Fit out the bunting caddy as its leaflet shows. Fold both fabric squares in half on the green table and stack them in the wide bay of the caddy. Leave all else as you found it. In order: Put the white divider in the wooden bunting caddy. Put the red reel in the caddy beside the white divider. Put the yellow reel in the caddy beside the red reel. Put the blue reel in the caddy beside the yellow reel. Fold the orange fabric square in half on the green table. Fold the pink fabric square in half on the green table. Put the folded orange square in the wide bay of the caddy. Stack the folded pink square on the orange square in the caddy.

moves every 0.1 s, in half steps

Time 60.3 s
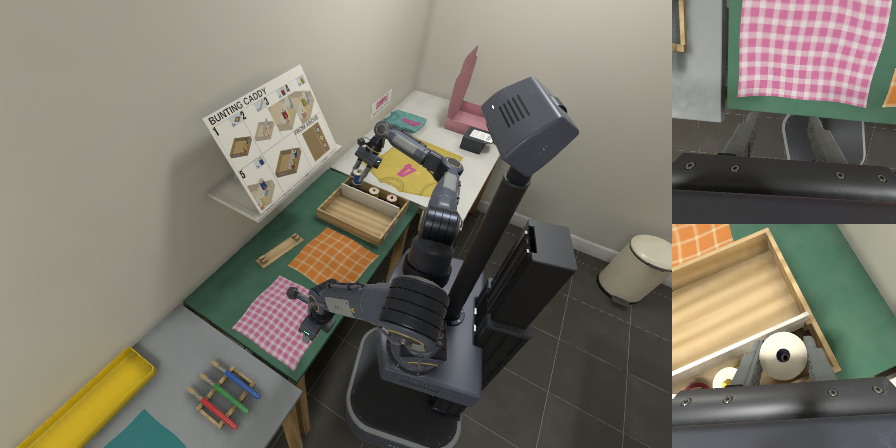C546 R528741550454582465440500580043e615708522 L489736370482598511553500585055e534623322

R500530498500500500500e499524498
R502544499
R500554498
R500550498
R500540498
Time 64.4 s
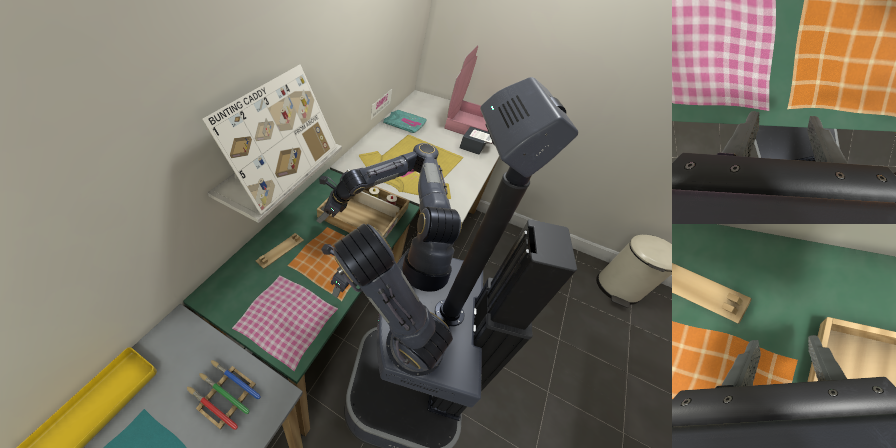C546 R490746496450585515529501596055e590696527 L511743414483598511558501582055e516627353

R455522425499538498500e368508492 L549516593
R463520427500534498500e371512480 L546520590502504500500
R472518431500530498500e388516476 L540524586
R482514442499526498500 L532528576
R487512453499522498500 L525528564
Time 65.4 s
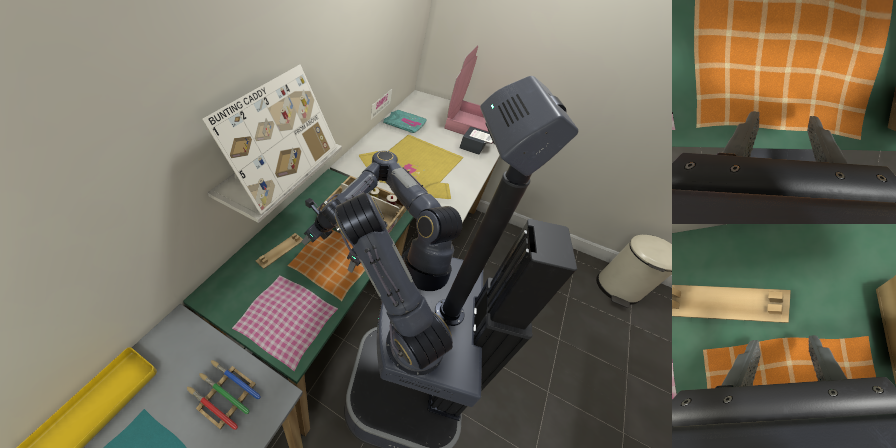C546 R481752475460587530559500581055e552700519 L524753443483598512560501580055e517637387

L500498498
hold
hold
hold
R500520498 L501520496
R501538496 L501538496
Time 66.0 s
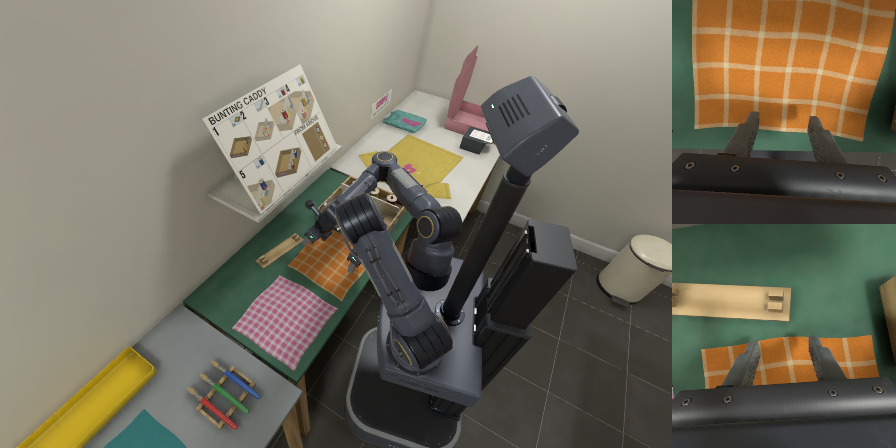C546 R481755475460587530559500581055e552700519 L524756443483598512560501580055e517638388

R500544498e500530500 L501544496
R503538497e502530500 L500538498
R503530497e502522500 L500530498
R500522498500500500491e502516500 L500522498502500500491
R500512500 L503512497
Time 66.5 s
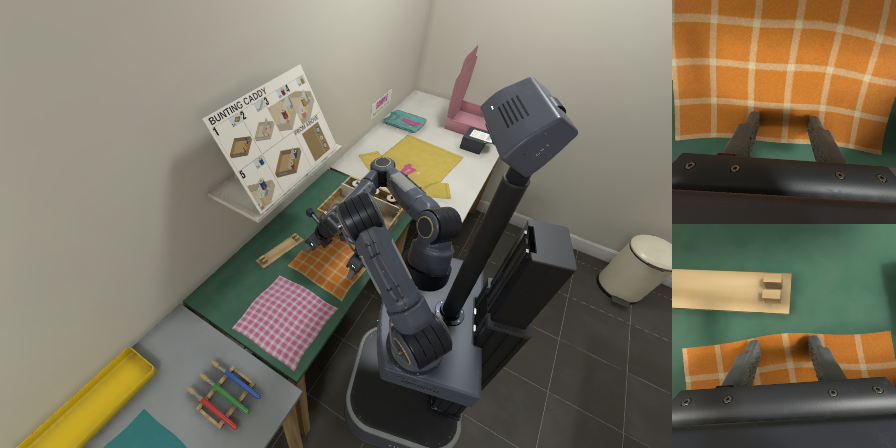C546 R481764474460587529559500581055e552707519 L524764443483598513560500580055e518642394

R498504500500500500490 L503504497500500500482
R500504500
L500504498500500500490
R500504498500500500490 L501504496500500500490
R500504500500500500490 L501504496500500500490
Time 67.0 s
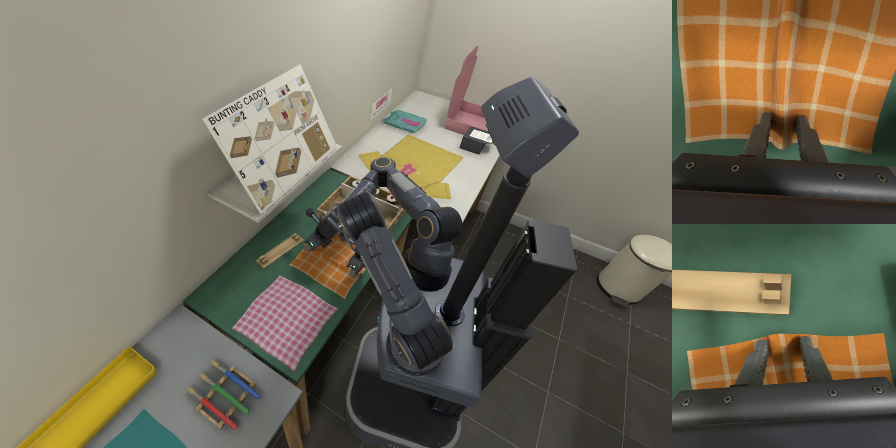C546 R481764474460586530559500581037e552707519 L524764443483598513560500580028e518642394

R500504498500500500490 L501504496498500500490
R500504498500500500490 L501504496498500500490
R500504498500500500490 L501504496500498500490
R500504498498500500490 L501504496500498500490
R500504498498500500491 L501504496500500500495
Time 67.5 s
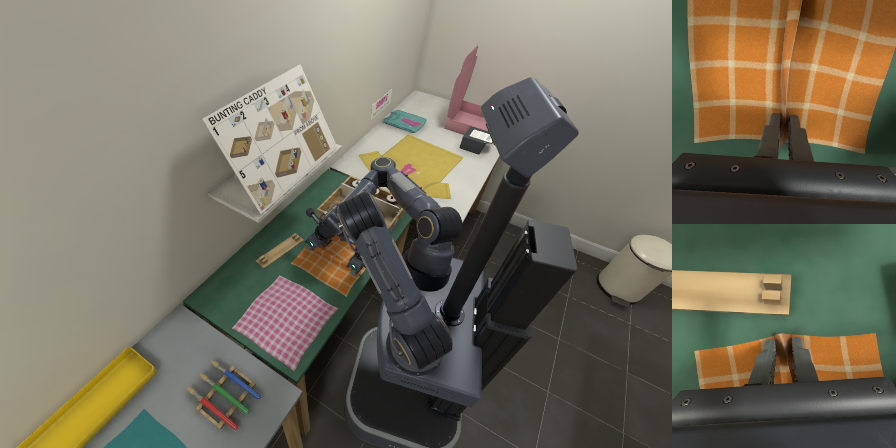C546 R481764475459586530559500580012e552707519 L524764443483598513559500581003e518642394

R500504498500500500491 L499504496500500500495
R500504498500500500495 L499502496
R500502498500498500495 L501500496
R500500498
R501498496 L499498496
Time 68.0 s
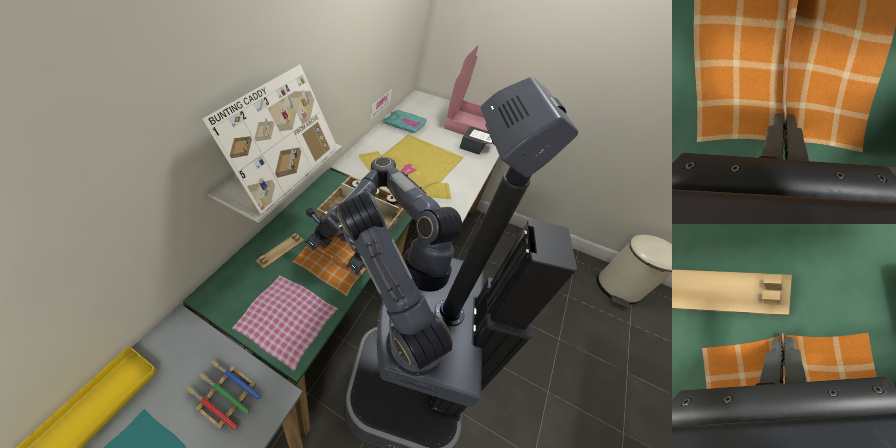C546 R481763475459586530559500581003e552706519 L524764443483598513559500581002e518642394

R501494496 L499494496
R501490496 L500488498
R502482499 L502482499
R502478499 L502480499
R502484499 L500486498
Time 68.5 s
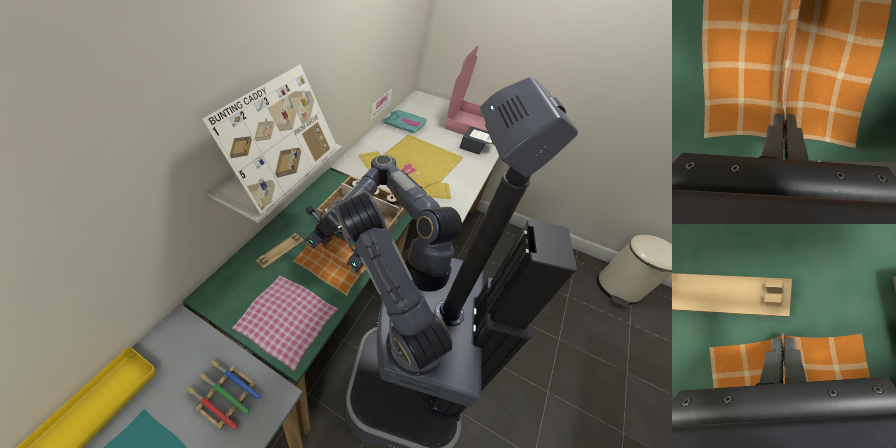C546 R481760474459586529559500581003e552704519 L524761443483598512559500581002e518641392

R500494498
L500498498
hold
R499494496 L500496494
R490478483 L490480483
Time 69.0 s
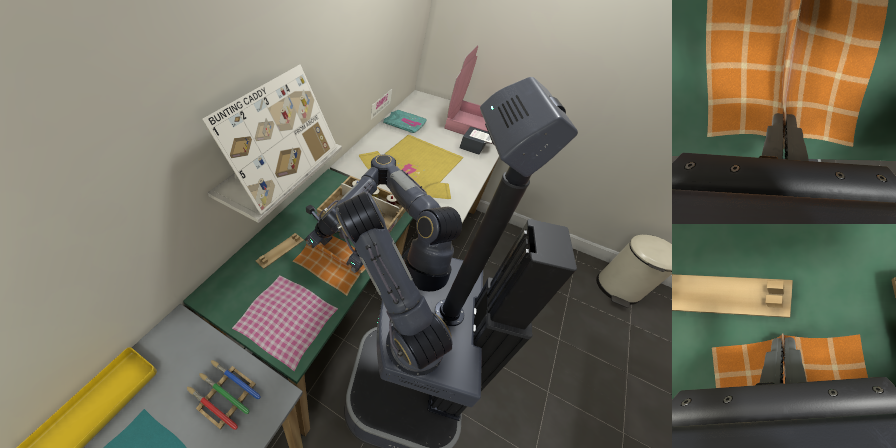C546 R481759474459586529559500581003e552704519 L523760442483598512559500581002e518640391

R479458468e462486480 L479460468
R468444453e445478472 L470444455
R464436448 L464436448
R462436445 L460438445
R464446448e446478460 L464448446
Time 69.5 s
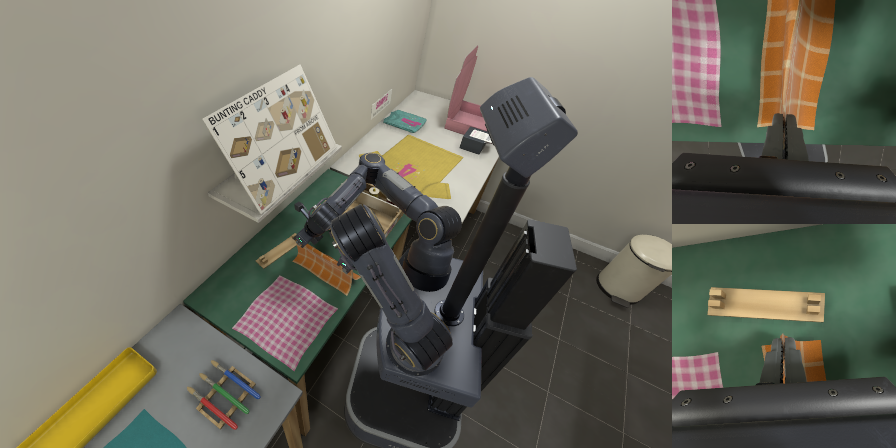C546 R471744461459586529559500581003e538697511 L514745430483598513559500581002e515632372

R468456455e452486461 L470458453e491484428
R478468466 L479468468
R493480486 L491480487
R508492510 L508492508
R526500535 L528502536
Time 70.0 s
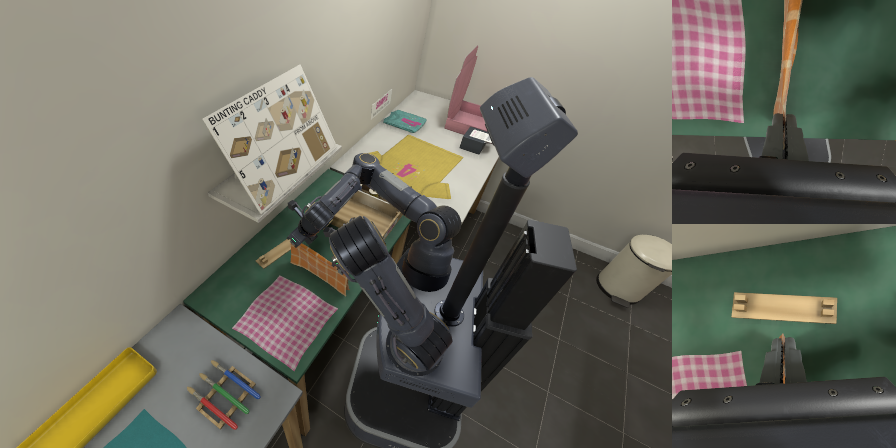C546 R469738458459586529559500581003e532693506 L512739426483598513559500581002e514629361

R542510556e557510545 L542510556
R551516566e572510551 L551514566
R554518571e581508549 L555516569
R553520567e583510546 L553522567
R547528559e576518535 L547528559
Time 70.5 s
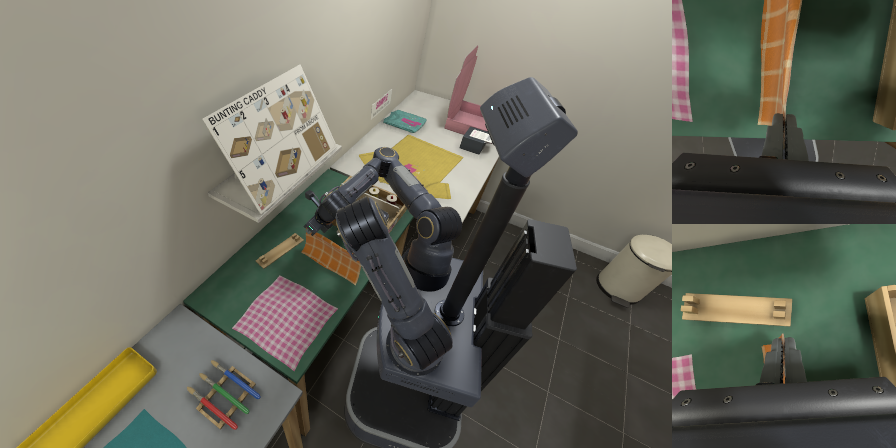C546 R482743476459586529559501581003e552695519 L525744444483598512559500581002e517633380

R539536549e565520527 L539538551
R533544541500502498500e554526522 L533544541
R525544531 L525544531
R520542526500500500524 L520542526500502500524
R516534518 L516534518
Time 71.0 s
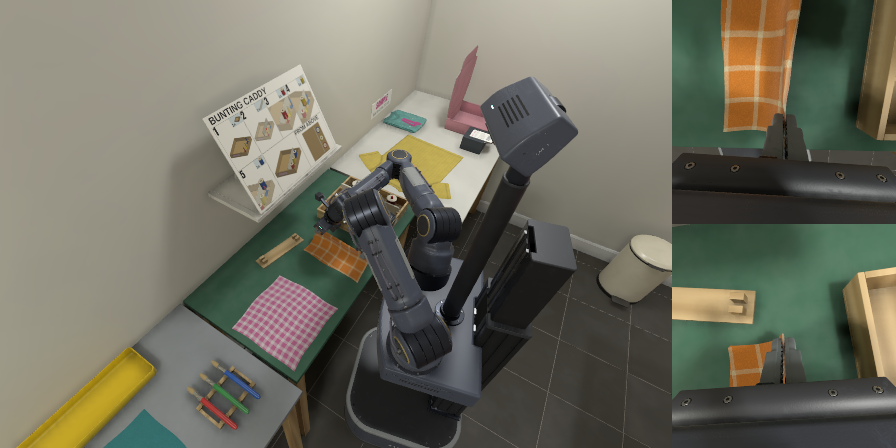C546 R489755486460587529559500581003e566701525 L532756454483598512559501580002e521641396

R512520511 L510520511
R507510504 L507510504
hold
hold
hold
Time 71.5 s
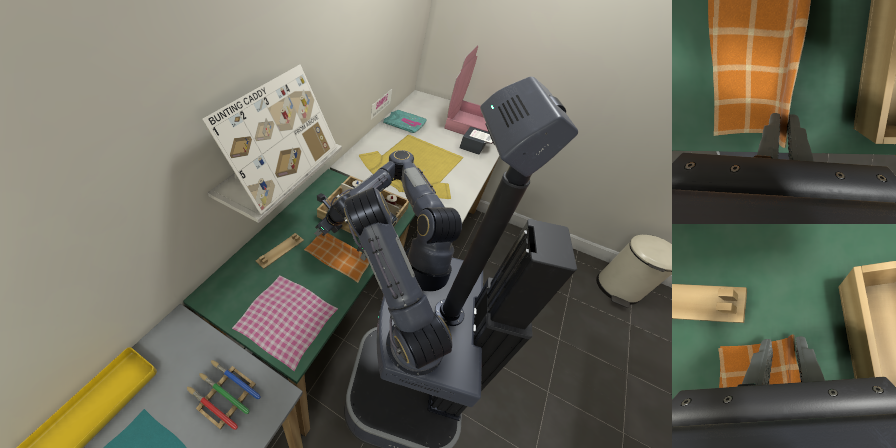C546 R490757487460587529559500581027e569703525 L533758456483598512560501580016e523643399

hold
hold
hold
R513504516 L513504516
R523506531 L524506529
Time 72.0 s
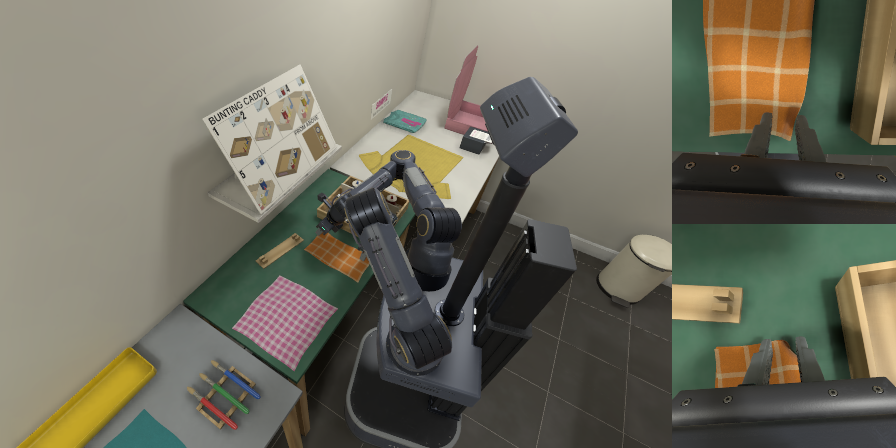C546 R492758489460587530559500581027e570703526 L535758458483598512560500580026e523644400

R522486526e541494508 L523488524
R510462509500500500529 L510462509502500500529
R493450486 L493450488
R478452464 L478452466500498500500
R459468440500498500500e422488483 L463470443e473472444
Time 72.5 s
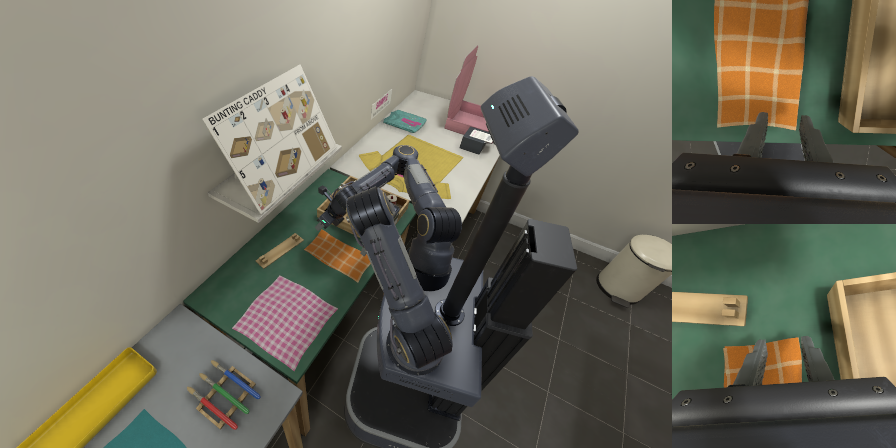C546 R491749487460587529559500581046e571697526 L534749456483598512559500581043e523640396

R448488421500496500500e398504472 L451490424500498500500e468476438
R444502412e392512463 L445502416500496500500
R442502409502498500500e392512454 L445504414500496500500
R439504406e392508444 L444506412
R441506407500496500500e402508438 L444506410500498500500
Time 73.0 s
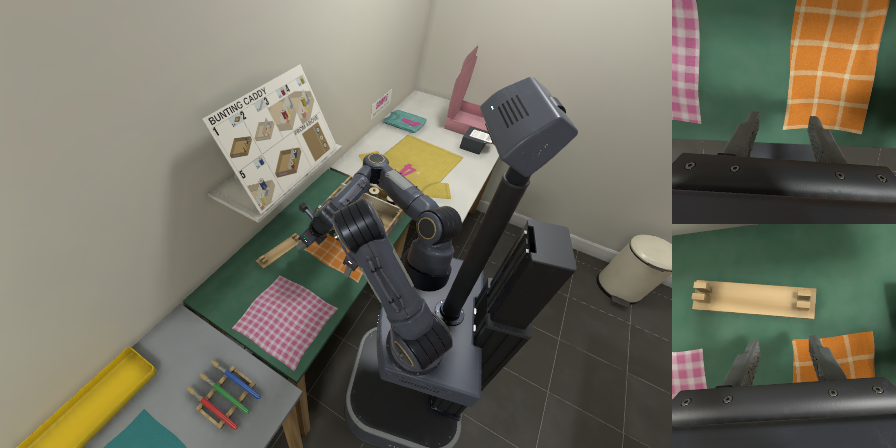C546 R475749463459587529557500582056e543699514 L519750433483598512557500582055e516634378

R443504407e413510435 L444504412500496500500
R441504407500496502500e417510428 L444504412
R439502406e422504425 L443504414498496500500
R440504409500496500500e431506421 L443504414
R442504409500496500500e438506418 L443504414500496502500
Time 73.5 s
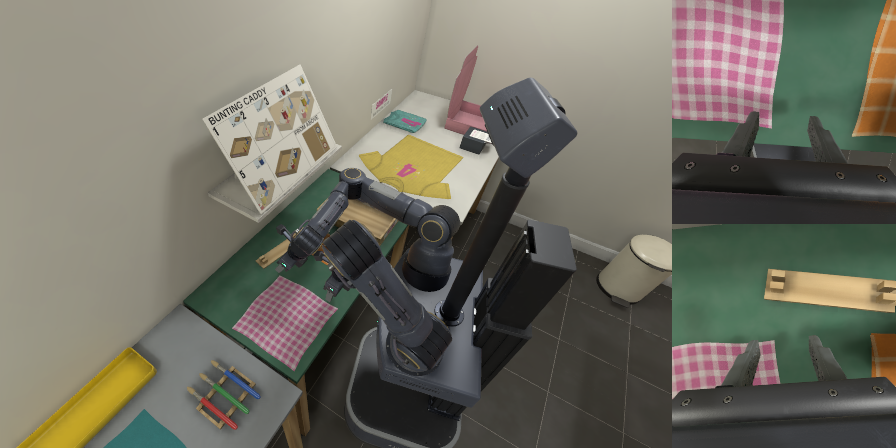C546 R458751439458587527554500584056e521701494 L503751410483598511555500584055e511631359

R442502409500496502500e443504414 L443504414500496502500
R444502412e452506414 L449506417
R445504416500496500500e458504413 L450504421500498500500
R455504431e470502429 L457504434
R465502444500498502500e477502436 L464502446500496500500
